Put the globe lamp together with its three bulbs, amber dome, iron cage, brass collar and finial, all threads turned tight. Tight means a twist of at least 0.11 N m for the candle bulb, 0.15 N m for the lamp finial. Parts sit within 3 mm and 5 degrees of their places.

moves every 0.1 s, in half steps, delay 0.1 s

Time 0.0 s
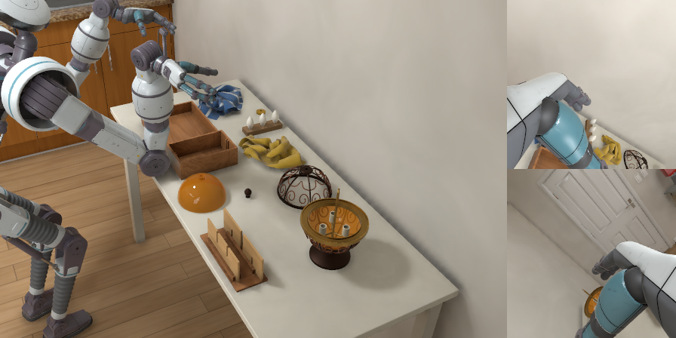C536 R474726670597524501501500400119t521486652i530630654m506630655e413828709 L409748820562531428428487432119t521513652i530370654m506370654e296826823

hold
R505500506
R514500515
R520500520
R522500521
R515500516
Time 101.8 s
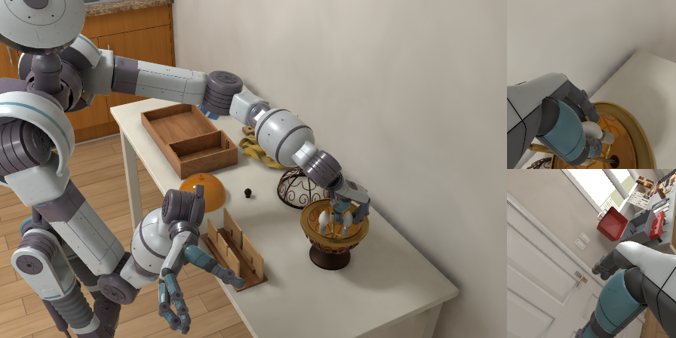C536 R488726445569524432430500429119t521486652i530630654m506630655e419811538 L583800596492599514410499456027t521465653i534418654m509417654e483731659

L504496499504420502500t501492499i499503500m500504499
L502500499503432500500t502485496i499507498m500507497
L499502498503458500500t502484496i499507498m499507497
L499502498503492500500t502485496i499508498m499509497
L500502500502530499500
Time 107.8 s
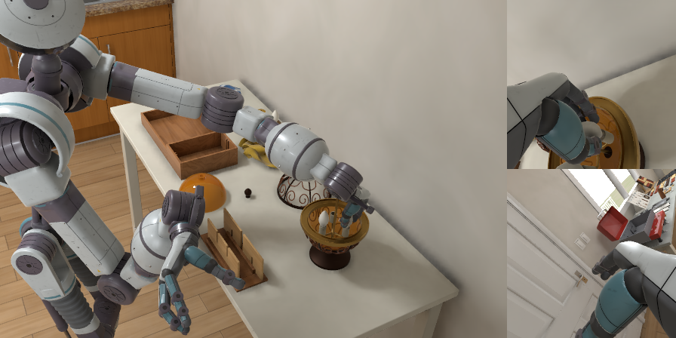C536 R488726445569524432430500429119t521486652i530630654m506630655e419811538 L583800596487598512437501422022t522462652i534419654m508418654e484731637

L496506501499604498500e492500647
L495504504499616498500
L496504505497620500500t501487496i499506498e478492638
L498504504497592500500t500494498i500503499m500504499
L500502503497546500500t500499500i500499500m500499500
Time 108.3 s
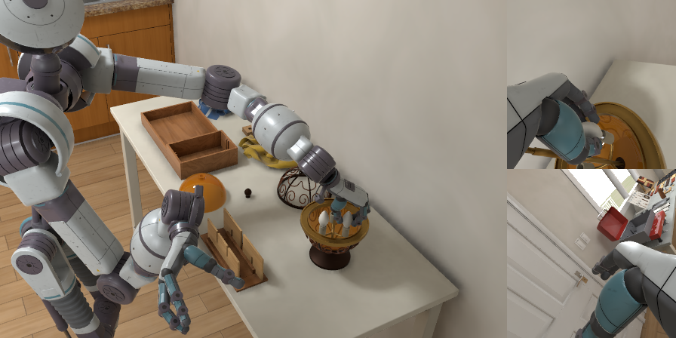C536 R487726445569524432430500428119t521486652i530630654m506630655e419811538 L582801596501598519400500505023t522463652i534420654m509419654e481730671

Lt499500500
Lt499500500i500499500m500499500
L503502500498470501500t499500500i500499500m500499500
L503500500498424501500m500499500e518504428
L505498496500392500500
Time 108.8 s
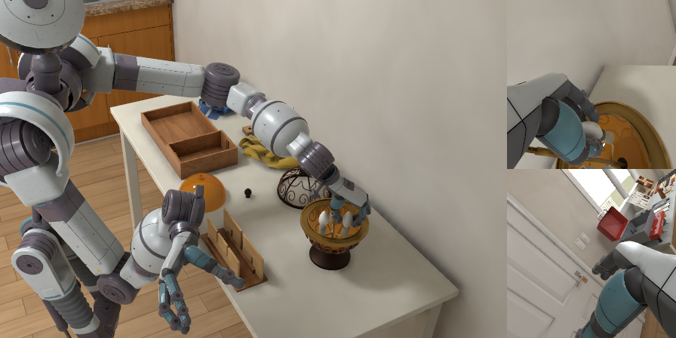C536 R488725445569524432430500429119t521486652i530630654m506630655e419811538 L582801596500599517400499502027t521465653i534418654m509417654e480730676

L506494495503380500500t500501500i500498500
L505496494504390502500m500503500e514498348
L502498496504408502500m500504500e506490357
L503498500504422502500t501501500i500499500m501500500
L500500500503436500500t501494499i499502500m500502499
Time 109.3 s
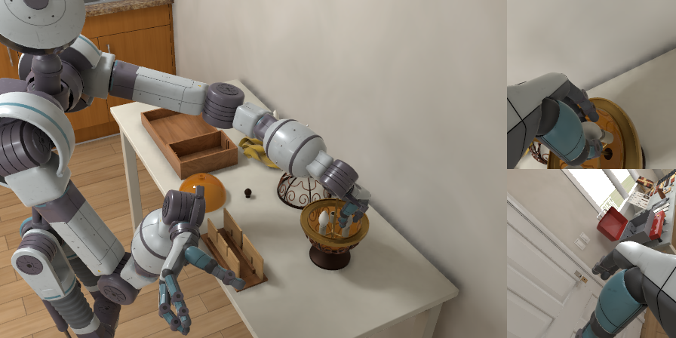C536 R488726445569524432430500429119t521486652i530630654m506630655e420811538 L583800596486598510438499421028t521466653i534416654m509417655e484731644

L498500497503464500500t502487497i499506499m500505497
L498502497504500499500t502483496i499508498m499508497
L500502500503536498500t501487496
L498504501500562497500t501488497i499507498m500509497
L497504502499574498500e504506623
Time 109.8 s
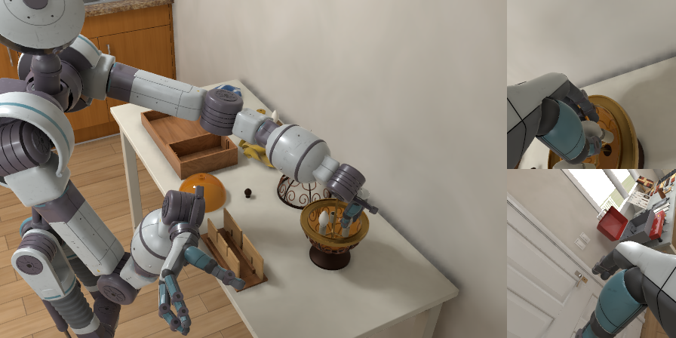C536 R488726445569524432430500429119t521486652i530630654m506630655e419811538 L583801596486598511443501418023t521461652i533418654m508417654e484731634

L498504501500592500500i499506499
L498504501500610500500e490494647
L497504502497620500500
L496502505497612500500t501489497i500503499m500506498e478492628
L500502503497572500500t500496499i500501499m500502499
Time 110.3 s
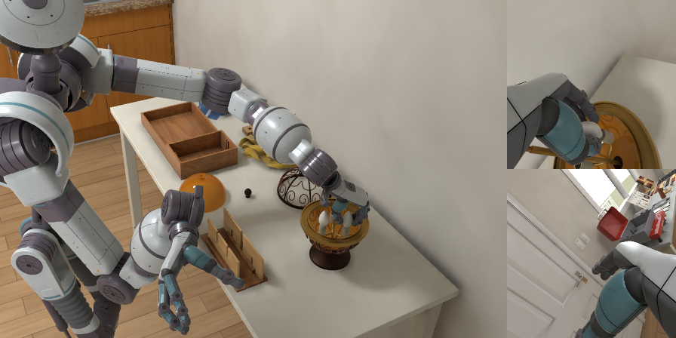C536 R487726445569524432430500428119t521486652i530630654m506630655e419811538 L582801596497598519401500483023t521462652i533419654m509418654e482731667

L503502500497522500500t499500500i500499500m500499500
L504500499496458501500t499501500
L506498498498410501500m500499500e518506413
L506498495500384500500
L506494495503382500500t501502501i500498501m500501501e517500348
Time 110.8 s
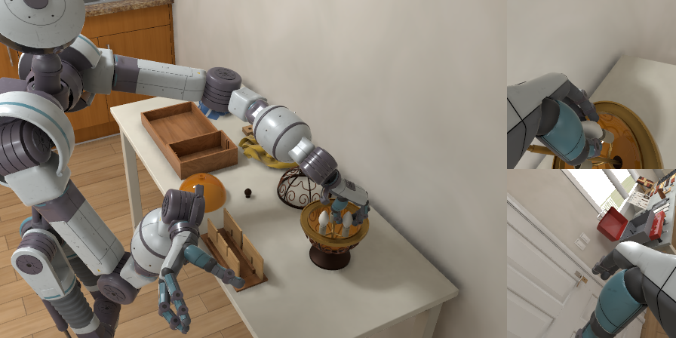C536 R488726445569524432430500429119t521486652i530630654m506630655e419811538 L582801596495599516403499474027t521464653i534417654m509417654e482731669

L503498498503398500500m500504501e509496354
L503496498504416502500
L503502500504426502500t500496499i500502499m500502498
L499502498503446500500t501489497i499506498m500504497
L498500497503474500500t501483496i499508498m500507497
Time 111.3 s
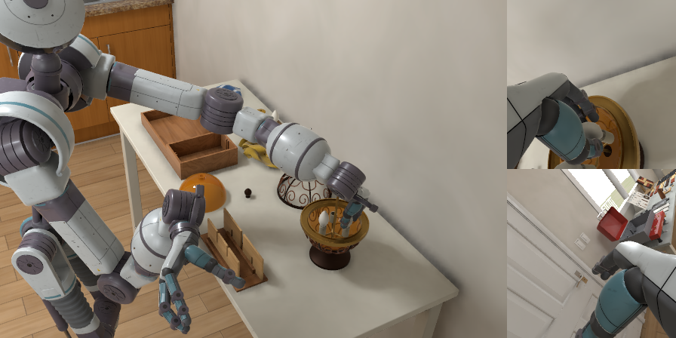C536 R488726445569524432430500429119t521486652i530630654m506630655e419811538 L583800596484598508452499412027t521465653i533417654m509418655e484730634

L499500498502510499500t502485496i499507498m499508497
L499502498502546499500i499508498m499509497
L498504501500566497500e506510616
L498504501499580498500
L498504501499598498500
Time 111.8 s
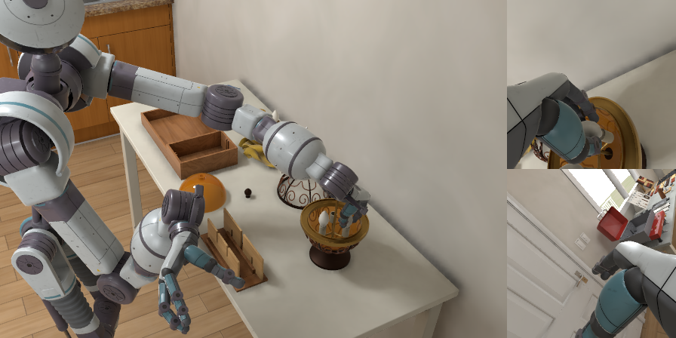C536 R488725445569524432430500429119t521486652i530630654m506630655e419811538 L583801596487598512435501424023t522462652i533418654m508418654e484731641

L497502502498612501500e486496649
L497502502497620500500
L498500504497604500500e480490611
L500500503496560498500
hold
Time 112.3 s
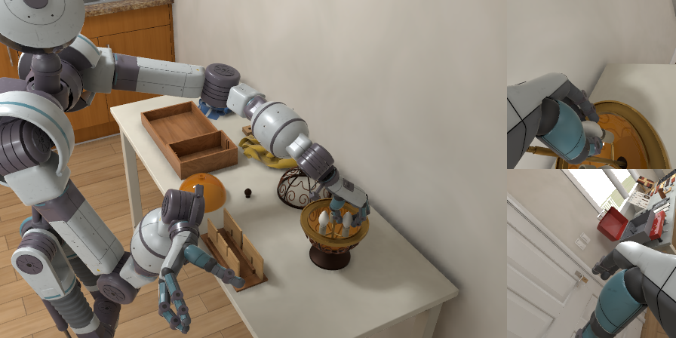C536 R488725445569524432430500428119t521486652i530630654m506630655e419811538 L582801596502598519401500513022t523462652i533419654m508419654e481730675

hold
Lt499486496m500507498
Lt499491498i500504499m500504499
L503500500500500500500t500499500i500501500m500501500
Lt501500500i500499500m500500499
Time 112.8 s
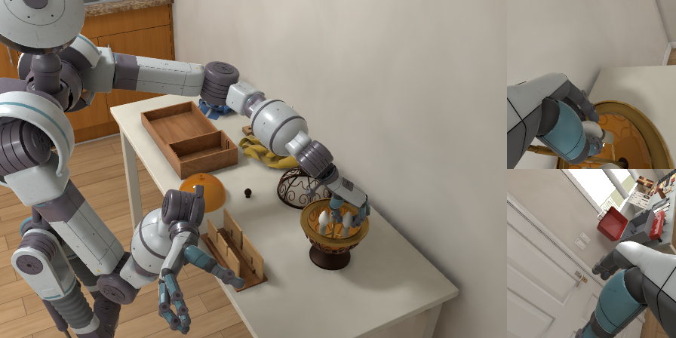C536 R488726445569524432430500429119t521486652i530630654m506630655e419811538 L582801596503598517401500516023t522462653i534419654m508419654e480730678

Lt501501500m500499500
L502502499i500499500
Lm500499500
L502500499500482500500i500499500
L503498498498438501500i499500500
L505498496500400503500i500501500e522504394
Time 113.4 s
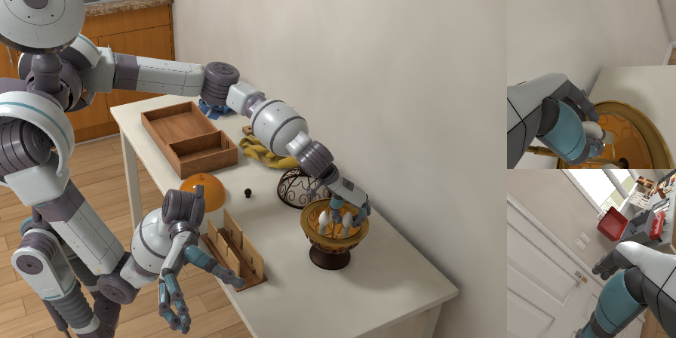C536 R488725445569524432430500429119t521486652i530630654m506630655e419811538 L582801597502598518401500512027t523465653i534417654m508418654e480730676

L505496494501382502500
L504496495504386502500t498501500i500497500m501502500
L502498496504402502500t499500500i500498500m501500500e507496355
L503500500504418502500t499493499i500502500m500503499
L501500502504430499500t501487497i499507499m500506498
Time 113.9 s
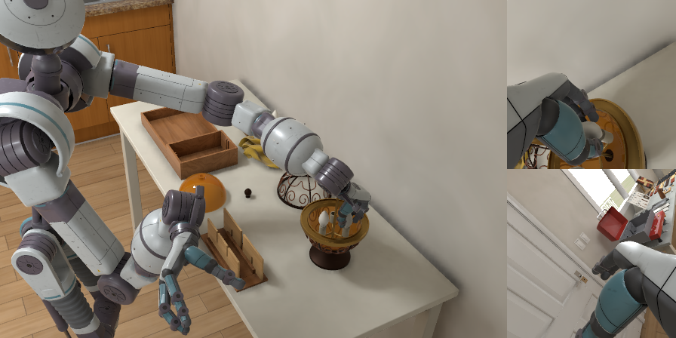C536 R488726445569525432430500429119t521486652i530630654m506630655e419811538 L583801596488599512425498434028t522465653i533416654m509417654e484732646

L497502500504456499500t501484495i499508498m500508497
L499500498503486500500t501485496
L500502500503526500500i499507498m499509497
L498504501502556499500e506510599
L496506501499570498500
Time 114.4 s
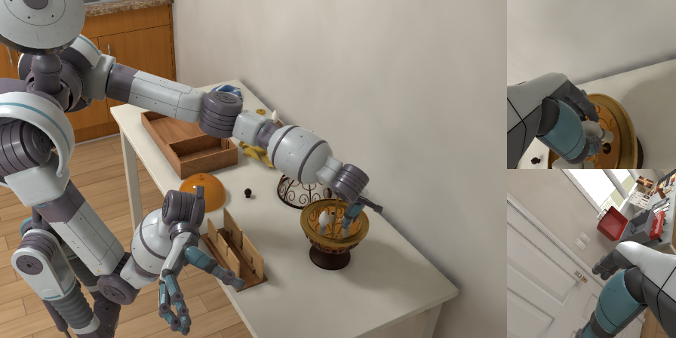C536 R488726445569524432430500429119t521486652i530630654m506630655e419811538 L583801596484598509451500413023t522461652i533418654m509417654e483731632

L497506502499586498500
L497506502499606498500e491500649
L495504504499618498500
L496504505497620500500t502487497i500505499m500507498e478490638
L498504504497586500500t501494499i500502500m500503499
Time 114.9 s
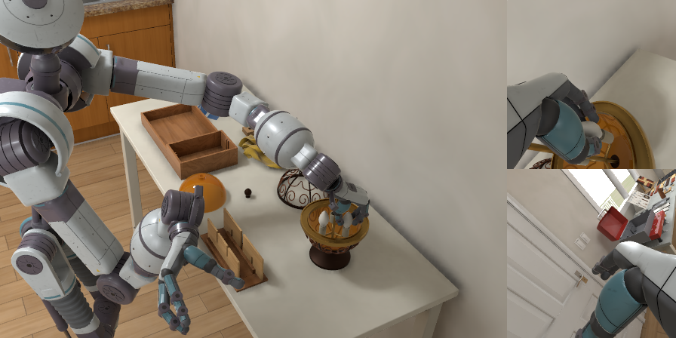C536 R487726445569524432430500428119t521486652i530630654m506630655e419811538 L582801596496598519403501477023t521462652i533419654m508418654e482731665

L501502504497540500500t499500500i499500500m500499500
L504502499498476501500t499501500i499500500
L506500498498422501500i500499500m500499500e517506427
L505498496498390501500m500499500
L506494498500380500500t500501500i501498500m501500500
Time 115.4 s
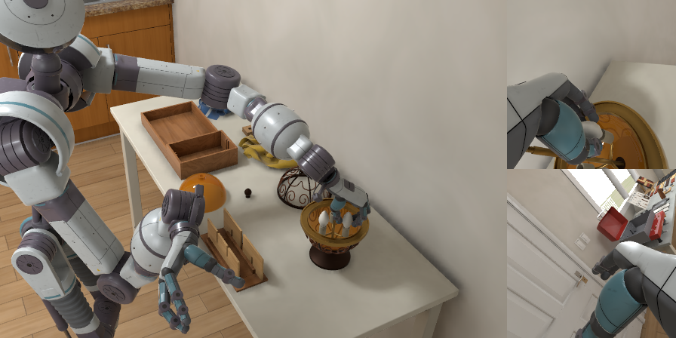C536 R488726445569524432430500429119t521486652i530630654m506630655e419811538 L582802596498598518400499490026t521464653i533418654m508417654e481731670

L503496498503392500500m501503500e512498352
L503498498504410502500m501504500
L503500500504422502500t501499500m500499500
L500502500503438500500t501492499i499503500m500502499
L499502498503468500500t502486497i499506499m499505498
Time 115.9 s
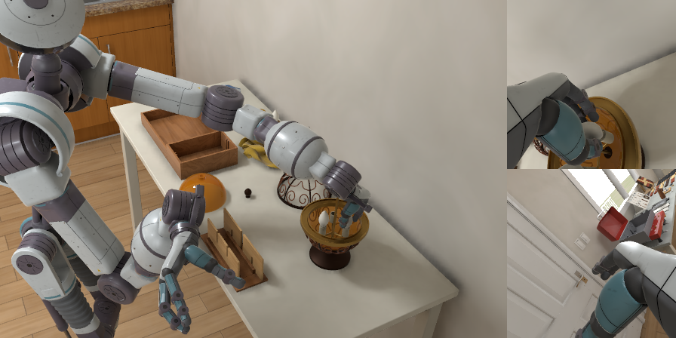C536 R488726445569524432430500429119t521486652i530630654m506630655e419811538 L583800596486599509439499421028t521465653i534416654m509418655e484731637

L499500498503504500500t502484495i499507498m499508497
L498502501502540499500t501486496
L498504501500562497500t501488497i499507499m500509497e506510612
L497506502499576498500t500490498i499506499m500508498
L497504502499594498500t501488497i499506499
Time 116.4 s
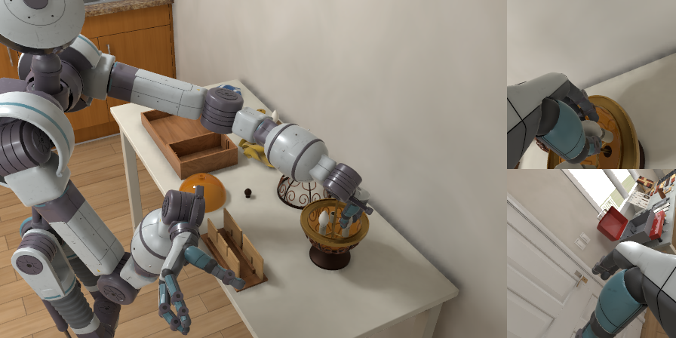C536 R488726445569524432430500429119t521486652i530630654m506630655e419811538 L583801596487598512437500423023t522461652i533418654m508417654e484732641

L497504502500610500500t501485495i499507498m500508497e488496648
L498504504497618500500
L498502504497610500500t501489497i500504499m500506498e477490621
L500502503497568500500t500497500i500501500m500501500
L501500502497516500500t500500501i500499500m500499500
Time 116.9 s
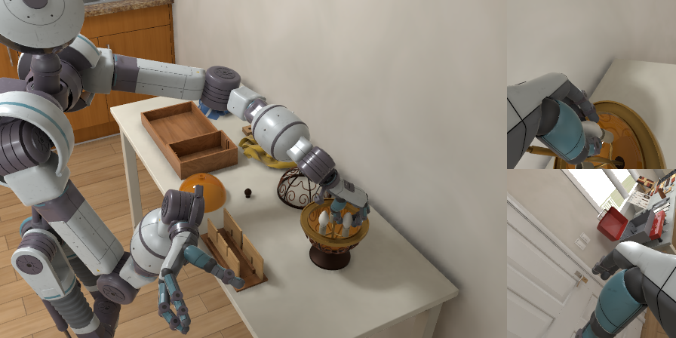C536 R487726445569524432430500428119t521486652i530630654m506630655e419811538 L582802596499598519400500495023t521462652i533419654m508418654e481731674

L504500499497452502500t499501500m500499500
L506498498498406501500i500499500m500499500e520506409
L506496495500384500500t500501499i500499500m500498500
L506494495503382500500t501501500i500498500m501502500
L505496496503398500500t501501500m501505500e509496351
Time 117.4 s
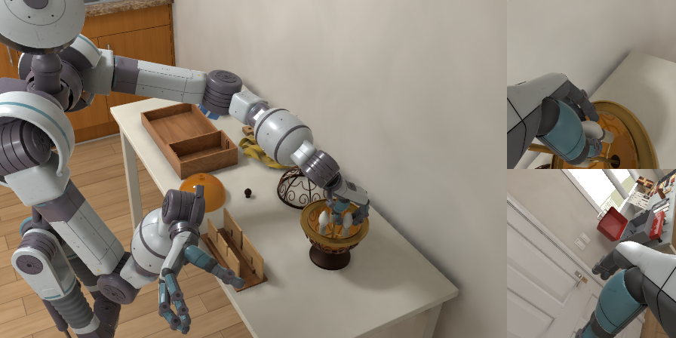C536 R488726445569524432430500429119t521486652i530630654m506630655e419811538 L583801596493599515407499462027t521465653i534417654m508416654e483732662

L503500498503416500500t501501500m500505500
L503502500503426500500t500498500i500501500m500501499
L499502498503450500500t501490498i499504500m499503498
L498500497503480500500t501484496i499507499m500506497
L499500498503518500500t501485496i499506499m499508497
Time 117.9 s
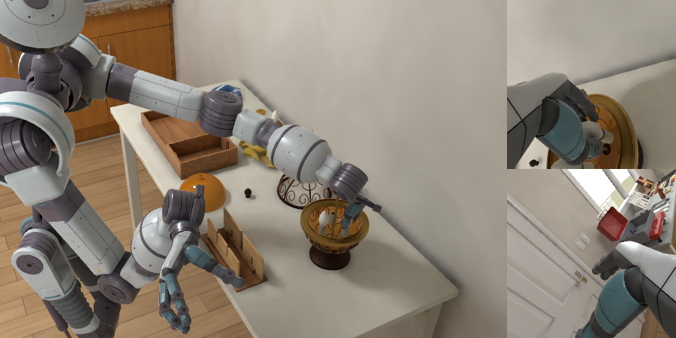C536 R488726445569524432430500429119t521486652i530630654m506630655e419811538 L583801596484599507453499412028t521465653i534416654m509418654e483730630

L498502501502550499500t501488497i500506498m500509497
L496504501499568498500t501487497i499507499m500510497e506508619
L497504502499584498500t501488497i500506499m500509497
L498504501500602500500t501486496i499506499
L497504502498614501500e485496648
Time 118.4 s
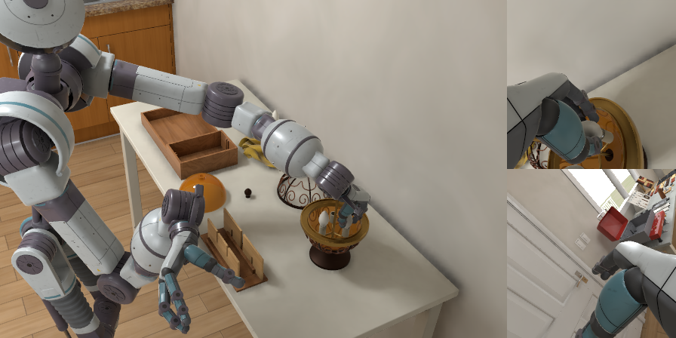C536 R488725445569524432430500429119t521486652i530630654m506630655e419811538 L583801596488598513428501431023t522462652i533418654m509418654e484732649

L495504504497620500500
L498502504496596498500t501493498i500502499m500504498
L500502503497550500500t500501500i501500500m501500500e489496554
Li500501500m500499500
Lt498501500i499500500
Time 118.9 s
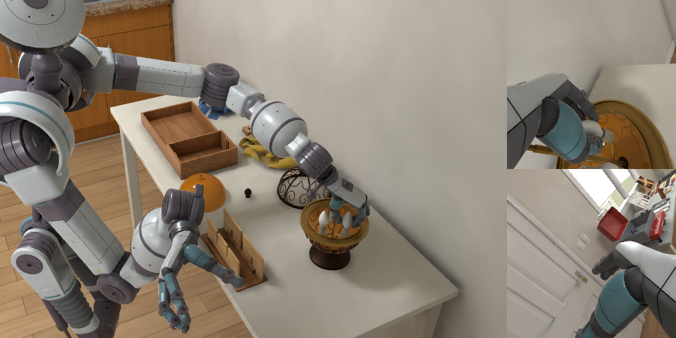C536 R488725446569524432430500428119t521486652i530630654m506630655e419811538 L582802597503598519401500515024t523462652i534417654m509418654e480731677

L503500498498474501500t499501500i499499500m500498500
L504496499498430501500
L505496496498394501500e520504389
L505496494500380500500
L505496494503388500500t500501500i500503500m500503500
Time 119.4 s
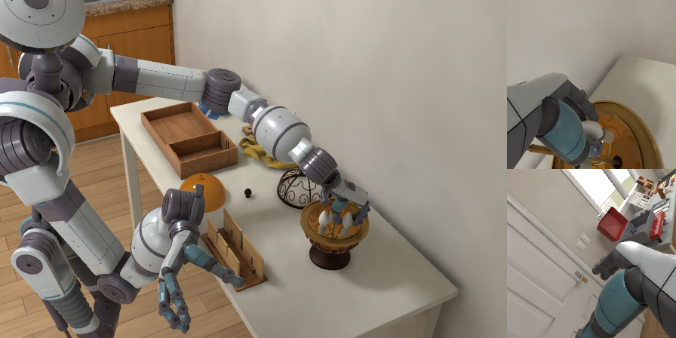C536 R487725446569524432430500429119t521486652i530630654m506630655e420811538 L582802597495599516403499474028t522465653i533416654m509416654e482732666

L502500496504406502500i500504500m500505500
L503500500504420502500m500499500
L500500503504434502500t500497500i500501500m500502499
L497502500503462500500t501490498i500503499m500505498
L496502498504496499500t501484496i499506498m499508497e499492483
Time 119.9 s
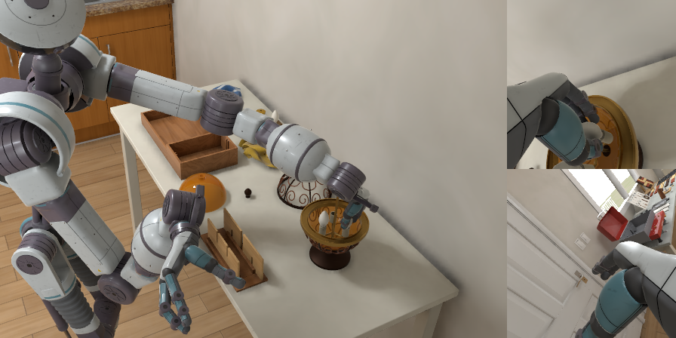C536 R488726445569524432430500429119t521486652i530630654m506630655e420811538 L583801596484598507452499412027t522465653i533419655m509416654e483731632

L497502500502532499500i499508498m499509497e506502556
L497504500502558499500t501487497i499509498m499510497
L496506501500572500500t500490498i499508498m500508498
L496506501499590498500t499488497i499508498e498506638
L496506501499608498500t498487496m500507497
